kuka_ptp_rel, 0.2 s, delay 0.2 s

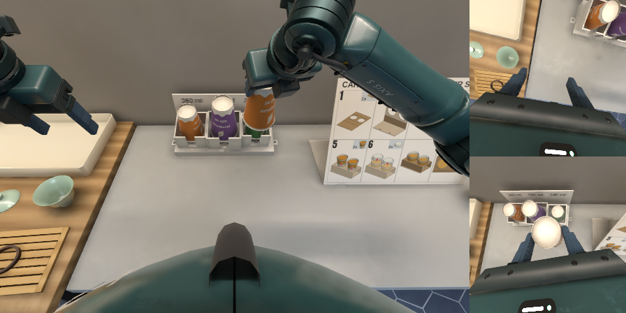R joints 74 26 -58 116 -132 100 55, 504 -60 313, 63 14 -77, 26 -97 3, 54. L joints 80 72 -60 125 -94 98 51, 406 301 295, 30 0 -96, 0 -100 0, 79. Torso joints 388. Base. Head 0 49. Camera 108 0 553, 66 0 -75, 0 -100 0

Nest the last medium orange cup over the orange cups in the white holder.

R: PTP_REL {A1 2.20, A2 -7.65, A3 -2.51, A4 -8.94, A5 -2.95, A6 -2.15, A7 0.46}
R: GRIP(53.4)
